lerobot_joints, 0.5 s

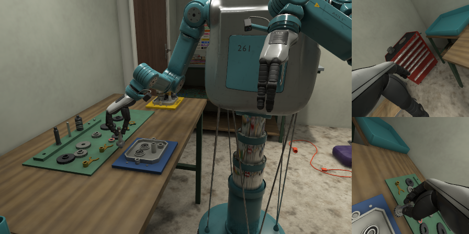R joints -5 24 5 120 -9 -93 59, 367 -422 105, 1 -1 -100, 52 -86 2, 7, tips 15 35 124, 24 56 126, 7 57 125. L joints 63 18 -54 115 32 -111 63, 468 66 316, 0 0 -100, -100 0 0, 96, tips 15 12 123, 21 -106 124, 4 -106 125. Torso joints 419. Base. Camera 1014 95 471, -85 -38 -37, -40 91 -2
{"right_j1.pos": -4.8, "right_j2.pos": 23.5, "right_j3.pos": 4.9, "right_j4.pos": 119.8, "right_j5.pos": -8.7, "right_j6.pos": -93.3, "right_j7.pos": 59.4, "right_grip.pos": 7, "right_thumb_x.pos": 15.3, "right_thumb_y.pos": 34.8, "right_thumb_z.pos": 124.5, "right_index_x.pos": 23.9, "right_index_y.pos": 56.1, "right_index_z.pos": 125.9, "right_middle_x.pos": 6.6, "right_middle_y.pos": 57.2, "right_middle_z.pos": 125.5, "left_j1.pos": 63.3, "left_j2.pos": 18.4, "left_j3.pos": -54.2, "left_j4.pos": 114.8, "left_j5.pos": 31.6, "left_j6.pos": -111.2, "left_j7.pos": 63.1, "left_grip.pos": 100, "left_thumb_x.pos": 15.2, "left_thumb_y.pos": 12.0, "left_thumb_z.pos": 123.1, "left_index_x.pos": 21.2, "left_index_y.pos": -105.7, "left_index_z.pos": 124.2, "left_middle_x.pos": 4.1, "left_middle_y.pos": -106.2, "left_middle_z.pos": 125.3, "t1.pos": 418.7, "forward.pos": 0.0, "left.pos": 0.0, "turn_left.pos": 0.0}

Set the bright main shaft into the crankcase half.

{"right_j1.pos": -4.9, "right_j2.pos": 21.0, "right_j3.pos": 1.3, "right_j4.pos": 122.3, "right_j5.pos": -12.5, "right_j6.pos": -96.0, "right_j7.pos": 60.7, "right_grip.pos": 0, "right_thumb_x.pos": 16.2, "right_thumb_y.pos": 42.9, "right_thumb_z.pos": 122.1, "right_index_x.pos": 22.8, "right_index_y.pos": 51.7, "right_index_z.pos": 124.3, "right_middle_x.pos": 6.3, "right_middle_y.pos": 52.9, "right_middle_z.pos": 123.6, "left_j1.pos": 63.3, "left_j2.pos": 18.4, "left_j3.pos": -54.2, "left_j4.pos": 114.9, "left_j5.pos": 31.6, "left_j6.pos": -111.2, "left_j7.pos": 63.1, "left_grip.pos": 100, "left_thumb_x.pos": 15.2, "left_thumb_y.pos": 12.0, "left_thumb_z.pos": 123.1, "left_index_x.pos": 21.2, "left_index_y.pos": -105.7, "left_index_z.pos": 124.2, "left_middle_x.pos": 4.1, "left_middle_y.pos": -106.2, "left_middle_z.pos": 125.3, "t1.pos": 418.8, "forward.pos": 0.1, "left.pos": 0.0, "turn_left.pos": 0.0}
